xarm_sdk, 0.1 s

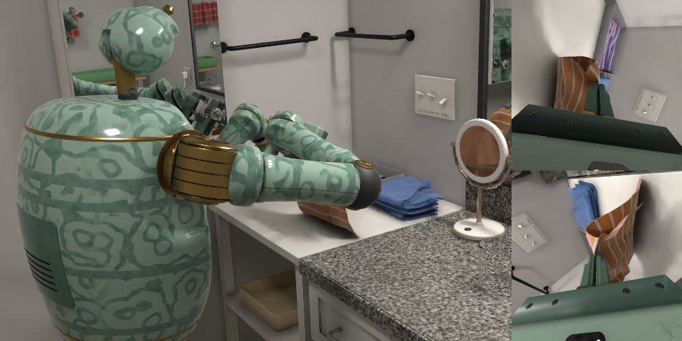R 594 1 1067, 80 20 -56, -59 11 -80, 2. L 621 146 1060, 81 10 -58, 59 -9 80, 2. Base. Camera -528 -1093 1508, 61 74 -28, 76 -65 -7
right.set_servo_cartesian([594.4, 0.7, 1067.4, -124.9, 12.1, -84.0])
right.set_gripper_position(16)
left.set_servo_cartesian([621.2, 145.9, 1059.8, 126.1, -7.9, 91.6])
left.set_gripper_position(17)
base.move(0.0, 0.0, 0.0)

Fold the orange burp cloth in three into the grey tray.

right.set_servo_cartesian([616.7, -4.6, 1098.5, -117.4, 10.3, -82.0])
right.set_gripper_position(0)
left.set_servo_cartesian([642.5, 140.9, 1090.9, 118.5, -6.7, 93.5])
left.set_gripper_position(0)
base.move(0.2, -0.1, 0.0)
